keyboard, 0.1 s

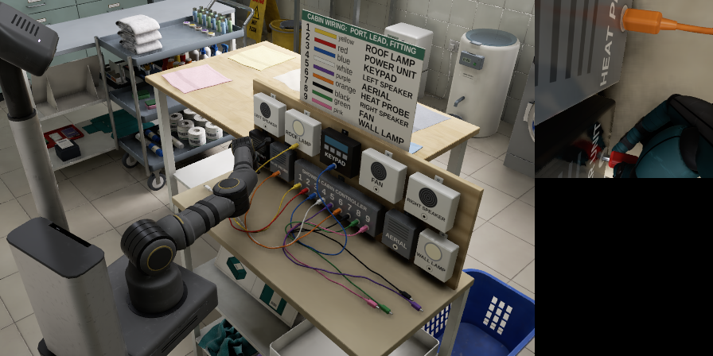R -50 994 1589, 2 24 97, 15 96 -24, 0, tips 5 36 101, 13 52 106, 6 38 53. Base. Camera 1054, 0 56 83, 100 1 0

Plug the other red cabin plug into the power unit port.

> thumb -4 -9 5 index -3 11 7
